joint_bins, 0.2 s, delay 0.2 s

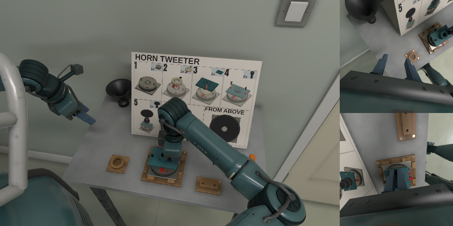R joints 66 32 -71 106 -108 101 144, 423 -105 68, 0 0 -100, -96 -28 0, 7. L joints 84 62 -75 131 -99 82 37, 400 179 173, 31 -20 -93, -54 -84 0, 47. Torso joints 355. Base. Camera 72 -273 709, 60 30 -74, 40 -91 -5

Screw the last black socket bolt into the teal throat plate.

128 128 128 128 128 128 129 52 128 128 128 128 128 128 128 110 128 128 128 128
